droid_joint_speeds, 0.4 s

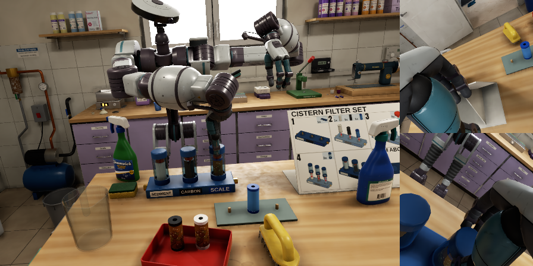R joints 103 -7 -89 50 117 -108 -120, 665 217 160, 0 2 -100, -100 -3 0, 48, tips 23 23 153, 31 90 154, 6 91 154. L joints 138 96 -98 131 73 -84 50, 506 474 352, 0 0 -100, -96 -27 0, 46, tips 21 -25 153, 30 -91 155, 5 -92 154. Torso joints 512. Base. Camera 1613 166 522, -95 0 -31, 2 100 -7

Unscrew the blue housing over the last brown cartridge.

[0.23, -0.22, -0.51, -0.09, -0.02, -0.24, -1.22, 0.72, 0.000, 0.000, 0.000, 0.000, 0.000, 0.000, 0.000, 0.000, 0.000, 0.00, 0.00, 0.00, 0.00, 0.00, 0.00, 0.00, 0.61, 0.000, 0.000, 0.000, 0.000, 0.000, 0.000, 0.000, 0.000, 0.000, 0.000, 0.000, 0.000, 0.000]
